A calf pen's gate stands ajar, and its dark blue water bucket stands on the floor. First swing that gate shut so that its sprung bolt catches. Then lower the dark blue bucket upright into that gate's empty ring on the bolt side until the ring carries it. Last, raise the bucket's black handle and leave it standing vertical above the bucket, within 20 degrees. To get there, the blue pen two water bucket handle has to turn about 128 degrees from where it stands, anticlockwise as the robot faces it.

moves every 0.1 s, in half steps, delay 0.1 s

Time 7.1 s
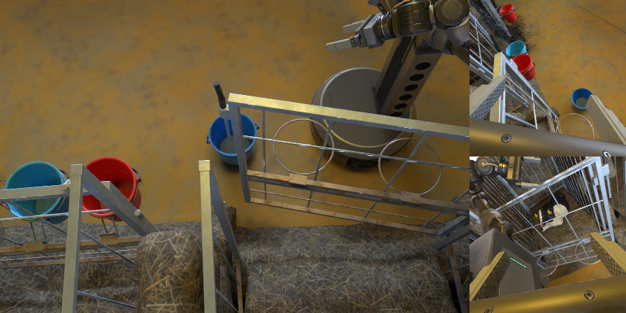C568 R555769561504542409405530510110e540785667 L549783448420557518548543576110e649766397

hold
R500494500 L500494500
R500480500e500480500 L500480500e500482500
R500464500e500464500 L500462500e500462500
R502450500e500450500 L500448500e502448502
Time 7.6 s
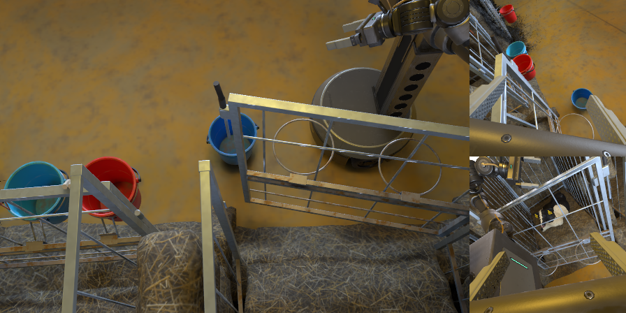C568 R555765561504542409405530510110e540782666 L549780448420557519548543576110e649763397

R502444500e500446498 L502444500e504446504
R500448500e500450498 L502448500e502450502
R500456500e500456500 L500456500e498456498
R500470500e500466504 L500470500e495466493
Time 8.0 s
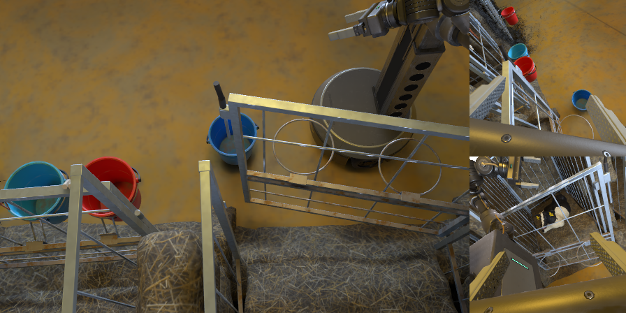C568 R555755561504542409405530510110e540772666 L549769448420557518548543576110e650753398

hold
hold
hold
hold
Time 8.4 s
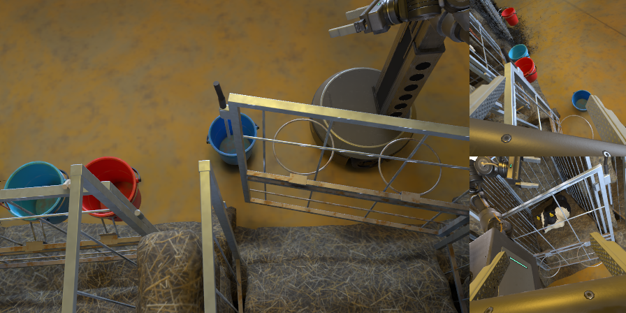C568 R555753561504542409405530510110e540770667 L549768448420557518548543576110e649751397

hold
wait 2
L496500498502498500500
L495500493506496501500
L491502487512494501500e499522490
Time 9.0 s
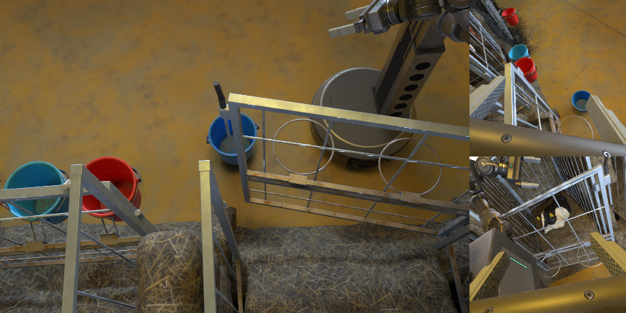C568 R555753561504542409405530510110e540770667 L549768447420557518547542577110e649751397

L490504481516494502500e497532488
L486506477520492502500e495536485
L483508472522490502500e490540483
R500500500 L477510472526488503500e484546480
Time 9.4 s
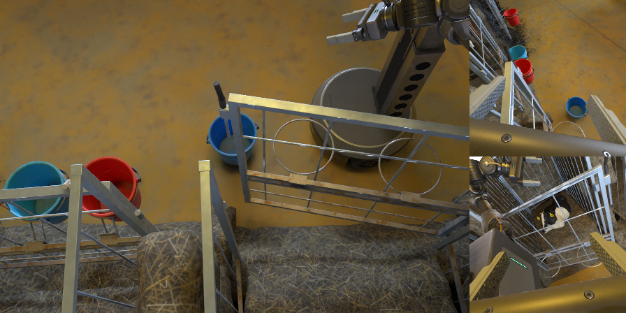C568 R555753561504542409405530510110e540770666 L547769444418554521544534583110e648756395

L473514471528488501500e476554477
L469520473530486499500e470554479
L462524476530486499500
L456528479532488497500e462554480
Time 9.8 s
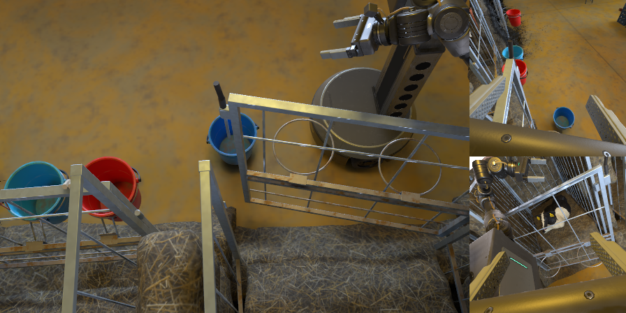C568 R555753561504542409405530510110e540770667 L541772438416549524536517592110e644766390

L451532485533490495500e450556481
L444536492531490493500e438552482
L439538502527490493500e427544485
L435540511525492490500e421536488
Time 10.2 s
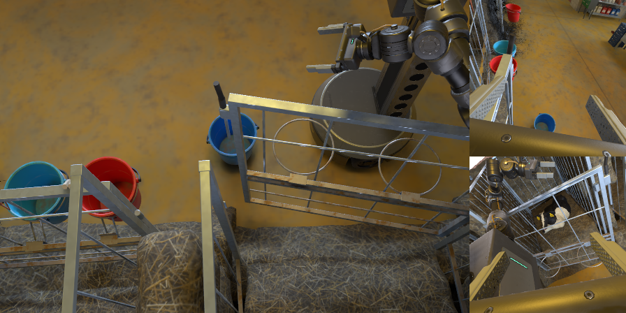C568 R556753561504542409405530510110e540770667 L529779436416546529529493595110e631779386

L434540521521494488500
L431540527518494486500e411518501
Re502498502 L433536531513492487500e409504505
L432534533507492487500e412490511
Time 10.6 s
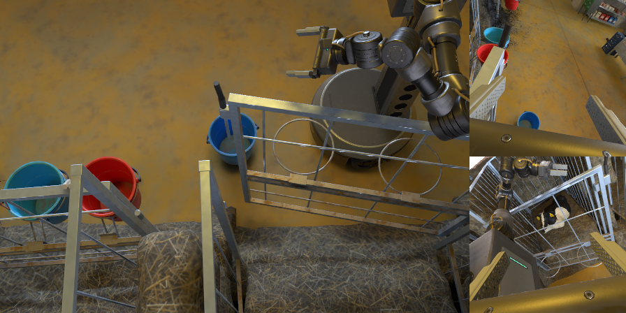C568 R555753561504542409405530510110e540770667 L518786440419549532524479595110e618783385

L436530536501492486500e412478513
L440528532495492485500e418468516
L445524527491490487500e426456521
L448518519489488491500e435446526
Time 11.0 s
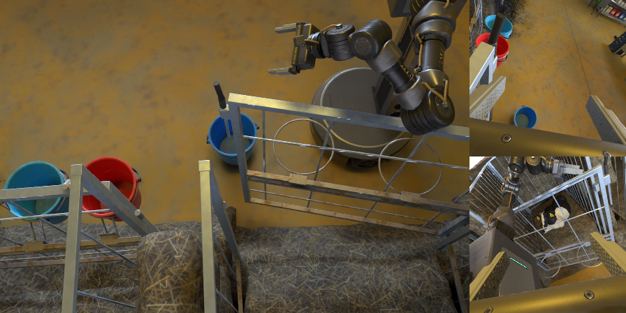C568 R555753561504542409405530510110e540770667 L505792446422556528517477596110e601779387

L453512509485486492500e441442528
L460506500481484494500e449434531
L465500490478482496500e456430534
L468492481478482498500e469430533
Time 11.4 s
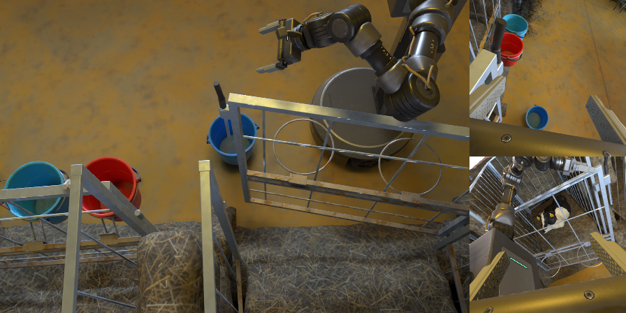C568 R555753561504542409405530510110e540770667 L495794447423562511505489599110e587764394

L473486473478482500500e477434532
L479480468478482502500e485436531
L484476462478482502500e489438531
L488474461479482504500e495444530
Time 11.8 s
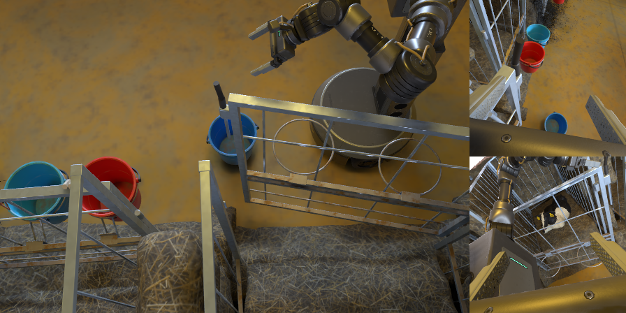C568 R555753561504542409405530510110e540770667 L490792442422563495495502600110e584755399

L490474463483484504500e499450526
L493474465485486505500e502458522
L497476472488488503500e500466518
L498480476490490503500e500474516
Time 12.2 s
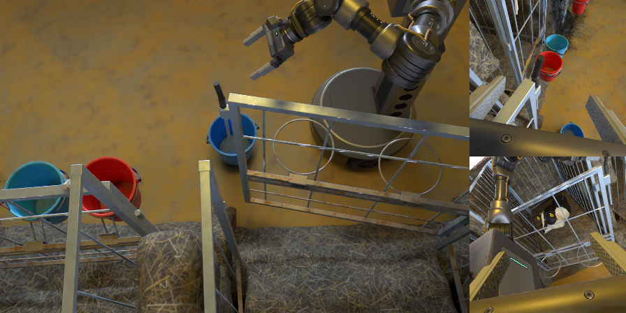C568 R555753561504542409405530510110e540770667 L489786434422559479483514598110e584743405

L498486484494492503500e501482512
L499492490496496502500e501490506
hold
hold
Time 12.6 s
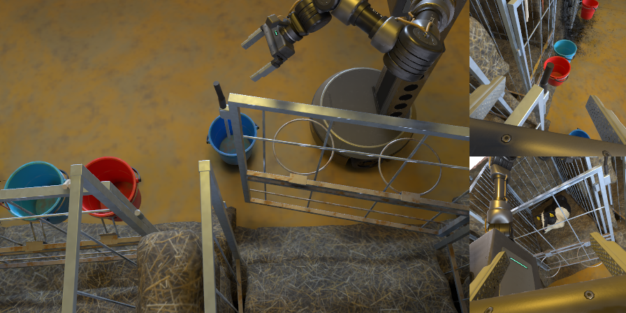C568 R555753561504542409405530510110e540770667 L488784432422557474480516597110e584741406

hold
L486516497500500500460
L469532491500500500460
L447550485500500500460
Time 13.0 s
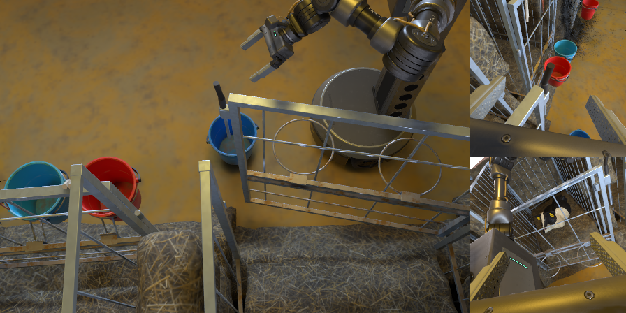C568 R556753561504542409405530510110e540770667 L487786431422557474480517597110e583741406

L436560479500500500460
L432566477500500500460
L434562477500500500473
L440554482e465528509
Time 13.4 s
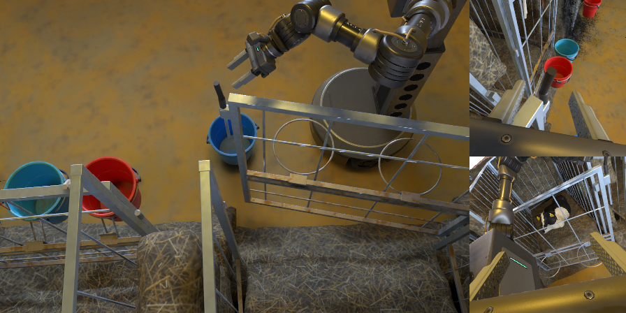C568 R555753561504542409405530510110e540770667 L473799427423558474480517596048e574750407

L447544485e469524509
L459532488e479518506
L469524491
L482512494
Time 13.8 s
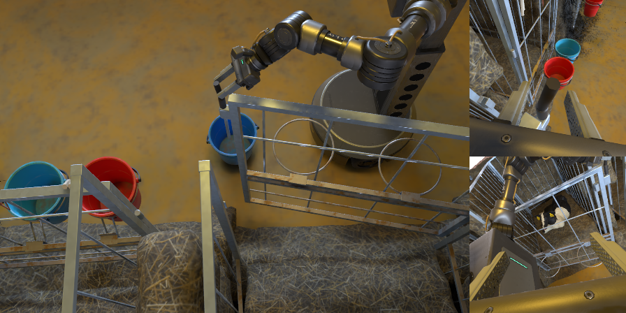C568 R555753561504542409405530510110e540770667 L464806424423558474480517596048e569754408

hold
hold
L502498500500500500460
L502500502500500500460
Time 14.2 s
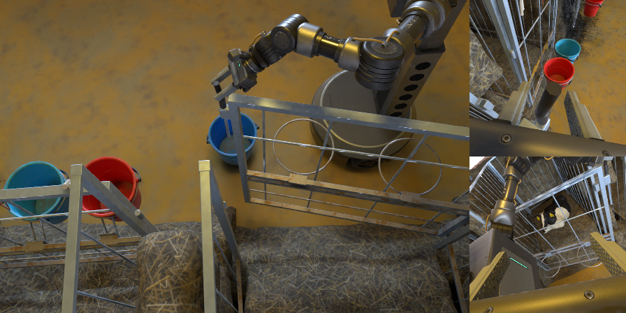C568 R555753561504542409405530510110e540770667 L463807423423558474480517596048e568754409

L500500502500500500460
L500500500500500500463
hold
hold
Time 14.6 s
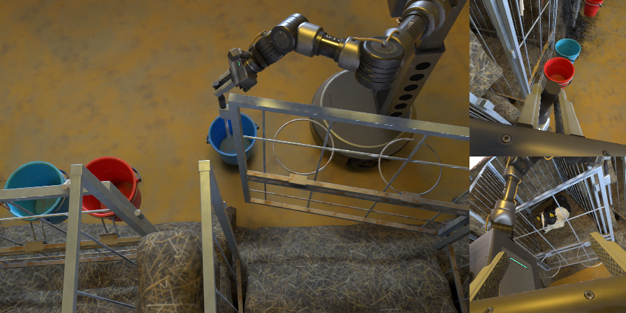C568 R555753561504542409405530510110e540770667 L463807424423558473480518596018e568754409

hold
hold
L499480492
L498462482504498502500
L493444467504496502500
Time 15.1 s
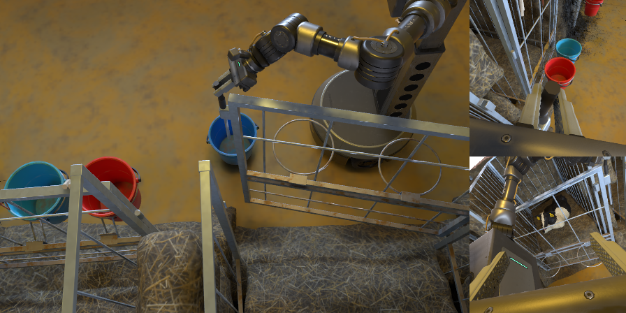C568 R555753561504542409405530510110e540770667 L463806423423558473480518596018e568753409

L491444453504494502500
L487454428504492502500
L485474408504490502500
L485490390506488503500e511508487
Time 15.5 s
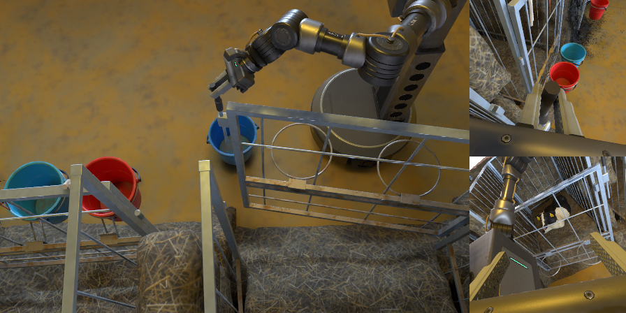C568 R556753562504541409405530510110e540770667 L461796412424558469476519595018e570751408

L486498382506486503500e508520485
L488498380506486503500e502532484
L492500383506486503500e497532488
L496498383504486502500e494520495
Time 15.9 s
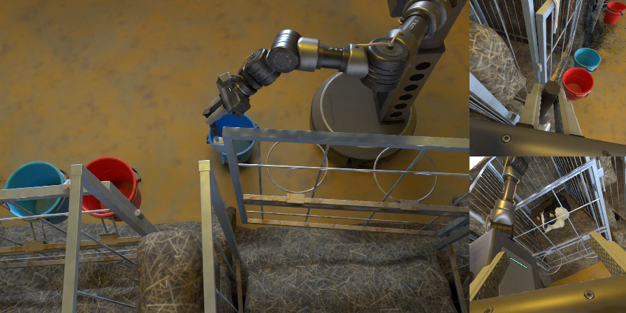C568 R555753561504542409405530510110e540770667 L459795392427558464469519593018e570754407

L498498385504486502500e490514503
L501496394504486502500
L501498406504488502500
L504496424504490502500
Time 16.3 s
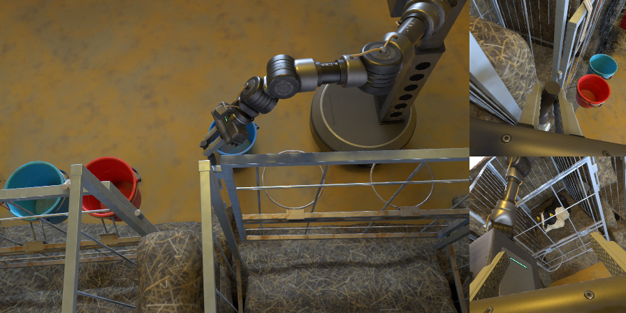C568 R555753561503542409405530510110e540770667 L458795370430558458461519590018e568758407

L504498440504492502500
L504504460504494502500
L503514474
L502532480
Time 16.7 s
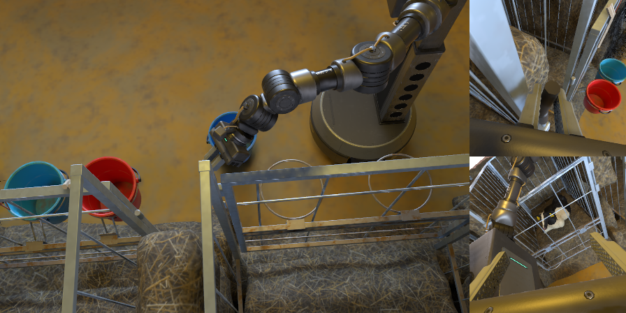C568 R555753561504542409405530510110e540770667 L458795358432558455457518588018e564760410

L502554482
L502566484
L504558482
L504538482
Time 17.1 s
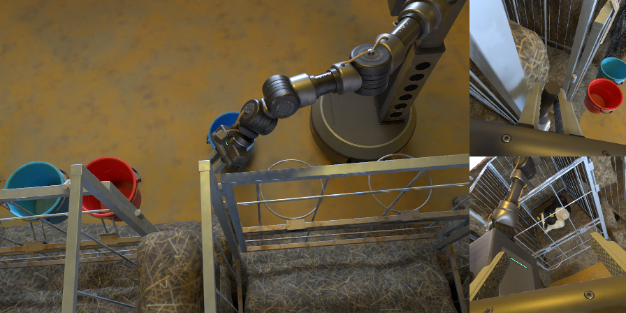C568 R556753562504541409405530510110e540770667 L458804358432558455457518588018e564765407

hold
L504508482
hold
L502506484
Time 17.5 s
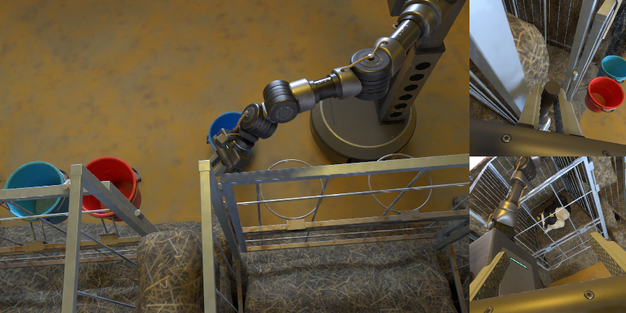C568 R555753562504541409405530510110e540770667 L458807358432558455457518588018e565766407

hold
hold
L503504492502498502500
L502502500500500500511
L502502502
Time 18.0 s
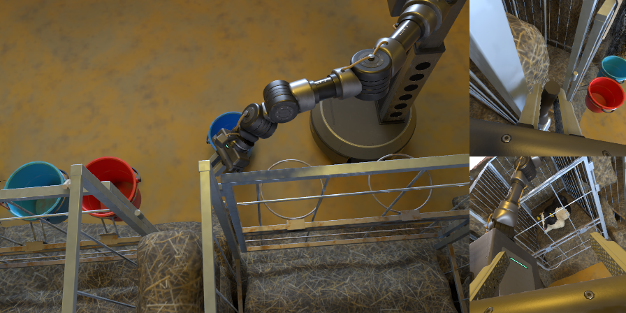C568 R555753562504541409405530510110e540770667 L458807358432557454457519588018e565766407

hold
L502498502
L501498508
L514492520
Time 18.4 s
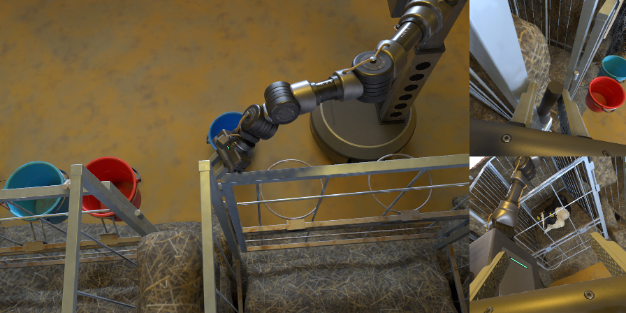C568 R556753561504542409405530510110e540770667 L459807357432558455457519588029e565765406

L533486529502500500500
L550486541504498502500
L559492550504496502540
L548510565502496502540
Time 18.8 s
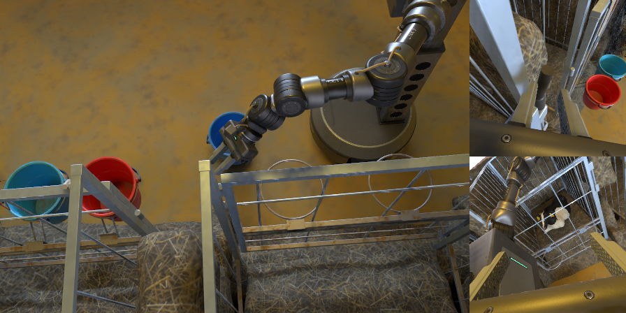C568 R555753561504542409405530510110e540770667 L465805364432558455456517588029e573763402

L528532577502494500536
L507558585504494500500
L493574590504492500500
L489580589504492500500
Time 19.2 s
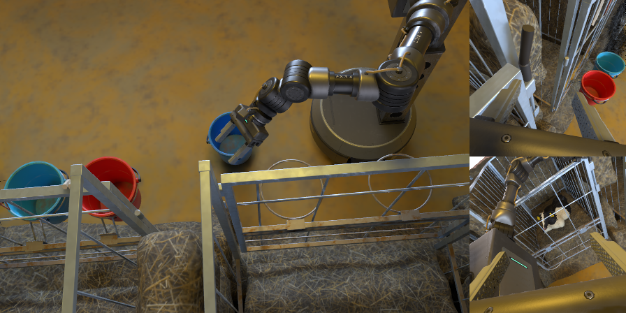C568 R556753561504542409405530510110e540770667 L470812379433558453452515587070e578765399

L491580590504492500500
L495578588504492500500
L493576588504492502500
L491576590504492500500
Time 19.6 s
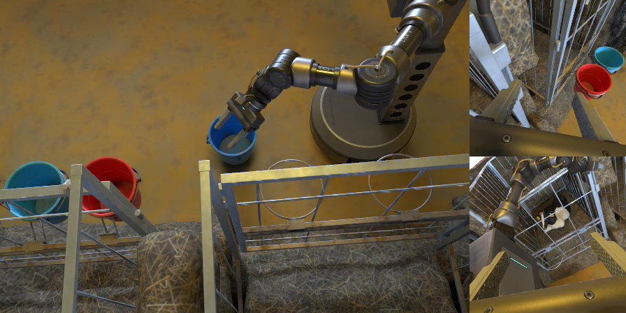C568 R556753561504542409405530510110e540770667 L468829399435558450446512584070e566770405

L491580592504492500500
L491580590504492500500
L493580588502492500500
L495576588502494500500
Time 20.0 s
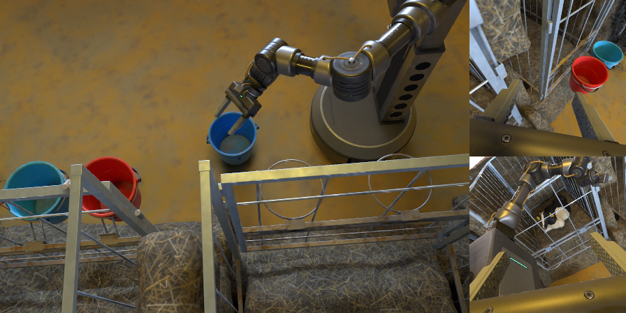C568 R555753561504542409405530510110e540770667 L466845416438559448442510581070e552777415

L499576588504494502500e439538568
L505576591504492502500e440546574
L511574590504492500500e446548575
L517572592502492500500
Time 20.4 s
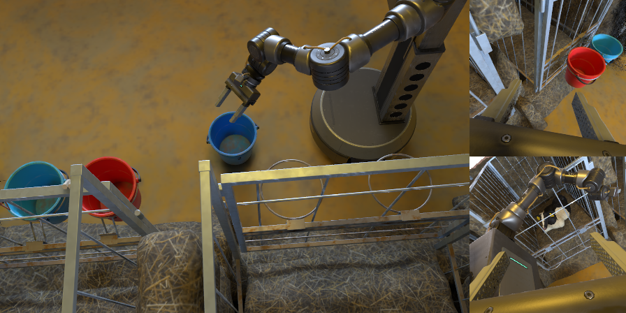C568 R555753561504542409405530510110e540770667 L466860434440560447438507578070e541786429

L519572590502492500500
L523574593504492500500e456542596
L523572591504492502500e459532606
L523570591502492502500e465534611
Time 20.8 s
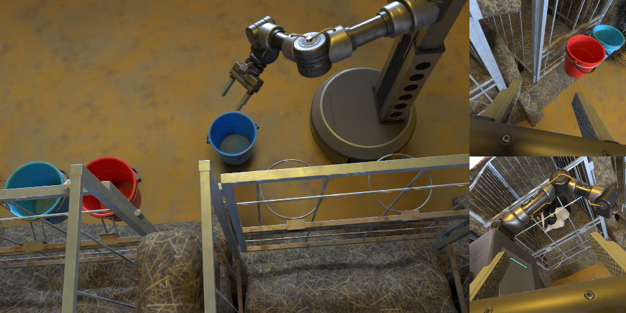C568 R555753561504542409405530510110e540770667 L470874452442560445434505575070e532794448

L523570591502492500500e475544610
L521572593504492500500e483546613
L521572591504492502500e493556610
L521572591504494502500
